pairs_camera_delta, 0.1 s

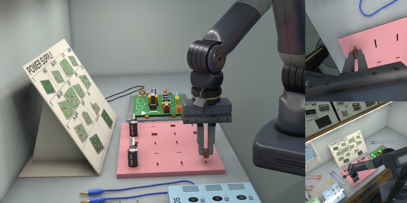R 127 114 1023, 3 96 29, -100 3 -2, 11. Camera 453, -3 -96 -29

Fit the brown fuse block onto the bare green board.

position x=-3 y=-33 z=+13 grip=-10
